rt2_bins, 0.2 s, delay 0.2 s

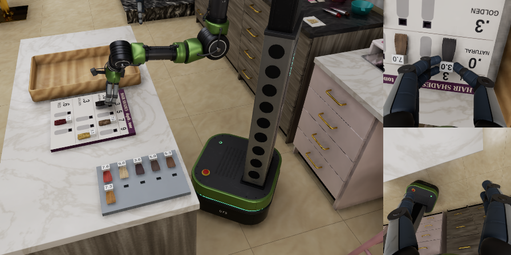R 663 -178 98, 2 1 -100, 47 -88 0, 126, tips 0 -75 146, 12 74 147, -12 74 147. L 456 471 47, 20 25 -95, 66 -75 -6, 21, tips 0 19 145, 12 -20 146, -12 -20 146. Base. Camera -258 1334 845, 29 -69 -67, -92 -38 0

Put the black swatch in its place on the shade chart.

0 128 128 128 128 128 128 0 128 128 128 128 128 128 128 128 128 128 128 124 128 128 128 242 128 128 128 128 128 128 128 128 128 128 128 128
